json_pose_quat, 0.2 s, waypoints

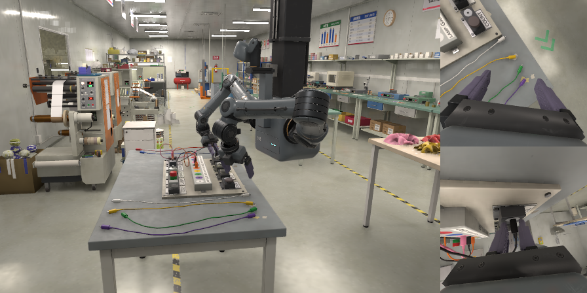R 149 -515 882, -11 79 -61, -99 -13 1, 24. L 307 182 1000, -41 -28 -87, -57 82 0, 94. Base. Camera 815 1298 1408, -35 -91 -24, -93 36 1
{"right": {"position": [0.149, -0.515, 0.882], "rotation": [0.288, -0.673, 0.592, 0.335], "gripper": 0.024}, "left": {"position": [0.307, 0.182, 1.000], "rotation": [0.247, 0.290, -0.921, 0.077], "gripper": 0.094}, "base": [0.000, 0.000, 0.000]}

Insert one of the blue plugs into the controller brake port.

{"right": {"position": [0.149, -0.516, 0.884]}}
